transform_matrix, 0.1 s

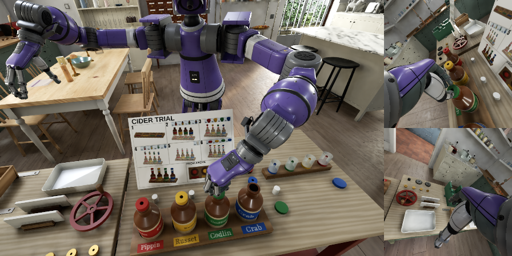R 516 -395 410, 0 0 -100, 100 -6 0, 96, tips 15 -12 123, 21 106 124, 4 106 125, -13 107 122. L 588 237 204, 0 0 -100, -60 80 0, 14, tips 15 -33 124, 24 -61 125, 6 -62 125, -10 -40 66. Base. Camera 871 262 643, -74 -26 -62, -30 95 -4
right matrix: 0.056 0.998 -0.001 0.516 0.998 -0.056 -0.003 -0.395 -0.003 -0.001 -1.000 0.410; gripper: 0.096; thumb: 0.015 -0.012 0.123; index: 0.021 0.106 0.124; middle: 0.004 0.106 0.125; ring: -0.013 0.107 0.122
left matrix: -0.800 -0.600 0.001 0.588 -0.600 0.800 -0.001 0.237 0.000 -0.001 -1.000 0.204; gripper: 0.014; thumb: 0.015 -0.033 0.124; index: 0.024 -0.061 0.125; middle: 0.006 -0.062 0.125; ring: -0.010 -0.040 0.066
base: 0.000 0.000 0.000

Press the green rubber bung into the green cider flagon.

right matrix: 0.056 0.998 -0.001 0.516 0.998 -0.056 -0.003 -0.395 -0.003 -0.001 -1.000 0.409
left matrix: -0.800 -0.600 0.000 0.588 -0.600 0.800 -0.001 0.237 0.001 -0.001 -1.000 0.203; gripper: 0.004; thumb: 0.016 -0.041 0.122; index: 0.023 -0.056 0.124; middle: 0.006 -0.058 0.124; ring: -0.010 -0.041 0.064
